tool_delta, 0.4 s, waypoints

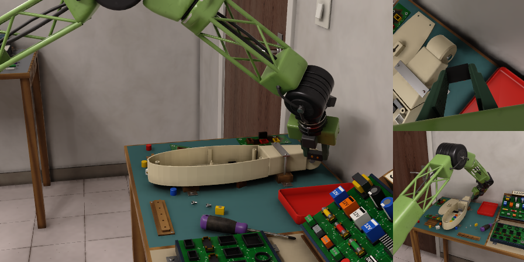R 301 536 1227, 24 83 50, 90 0 -43, 36. Base. Camera 1414, 0 36 93, 100 0 0

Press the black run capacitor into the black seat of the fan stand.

R535444489500471499464
